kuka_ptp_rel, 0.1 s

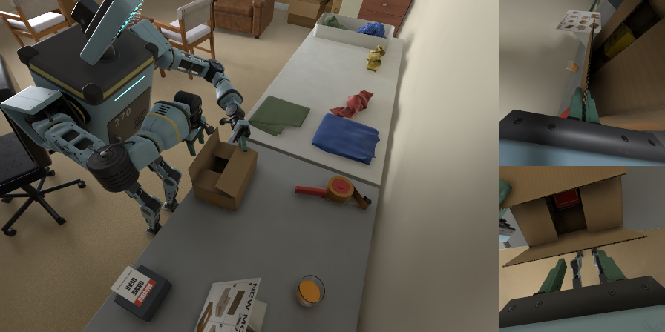R joints 117 20 -90 109 94 -89 88, 413 -30 200, 1 1 -100, 1 -100 -1, 60. L joints 67 47 -67 101 113 -9 -127, 565 92 123, 54 -82 -20, -35 -1 -94, 3. Torso joints 443. Base. Camera 820 -583 905, -20 60 -78, 93 35 3

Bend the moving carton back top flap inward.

R: PTP_REL {A1 -0.49, A2 -0.29, A3 -0.17, A4 -2.25, A5 -0.43, A6 0.10, A7 -1.95}
L: PTP_REL {A1 3.51, A2 0.63, A3 -3.78, A4 0.08, A5 -0.59, A6 0.61, A7 4.48}
L: GRIP(0.5)
